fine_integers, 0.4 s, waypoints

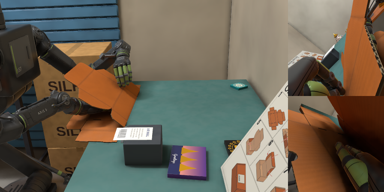R 392 -55 741, 11 32 -94, 69 65 30, 30, tips 56 104 74, 27 144 97, 3 154 102, -18 146 97, -39 122 86. L 488 80 854, 18 -47 -87, 3 88 -47, 0, tips 13 -50 121, 22 -46 124, 5 -52 126, -12 -51 122, -27 -53 109. Base. Camera 720 -1142 1297, -10 92 -38, 99 9 -5
39193,-5503,74135,-11842,-28324,-5385,3007,5563,10361,7442,2674,14381,9695,330,15354,10183,-1783,14555,9670,-3908,12243,8552,48819,8024,85415,-263,28739,-7226,0,1333,-4962,12103,2239,-4599,12389,475,-5214,12629,-1225,-5099,12174,-2705,-5278,10921,0,0,0

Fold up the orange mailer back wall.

38918,-5913,72761,-12127,-27782,-4400,2620,5567,10356,7445,2669,14406,9684,126,14641,10887,-2483,13255,10869,-3747,11860,8942,49927,7609,82441,-2045,29382,-5584,0,1436,-4754,12097,2169,-4703,12491,360,-4921,12532,-1224,-5104,12172,-2699,-5284,10921,11,8,2
